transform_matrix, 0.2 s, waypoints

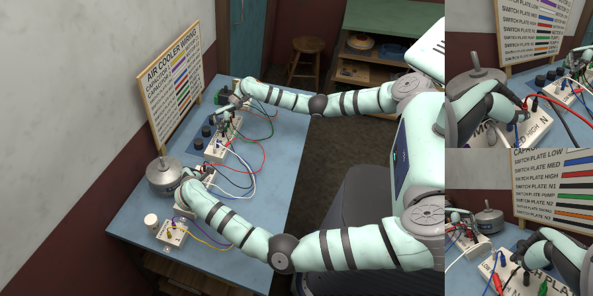R 681 -123 849, -20 69 -69, 96 27 0, 0, tips 7 40 101, 16 35 102, 5 38 53. L 680 82 827, -21 -68 -70, -96 27 3, 1, tips 13 -29 105, 13 -48 106, 6 -38 54. Base. Camera 387 583 1581, 26 -63 -74, -93 -36 -2
right matrix: -0.188 0.963 -0.195 0.681 0.667 0.271 0.694 -0.123 0.721 0.001 -0.693 0.849; gripper: 0.000; thumb: 0.007 0.040 0.101; index: 0.016 0.035 0.102; middle: 0.005 0.038 0.053
left matrix: -0.173 -0.961 -0.215 0.680 -0.677 0.274 -0.683 0.082 0.715 0.027 -0.698 0.827; gripper: 0.001; thumb: 0.013 -0.029 0.105; index: 0.013 -0.048 0.106; middle: 0.006 -0.038 0.054
base: 0.000 0.000 0.000

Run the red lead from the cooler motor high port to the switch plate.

right matrix: -0.195 0.963 -0.188 0.681 0.671 0.271 0.690 -0.123 0.716 0.009 -0.699 0.849; thumb: 0.014 0.045 0.100; index: 0.016 0.030 0.100
left matrix: -0.173 -0.961 -0.216 0.679 -0.677 0.275 -0.683 0.082 0.716 0.028 -0.698 0.825; gripper: 0.000; thumb: 0.014 -0.044 0.100; index: 0.016 -0.032 0.100; middle: 0.005 -0.038 0.053
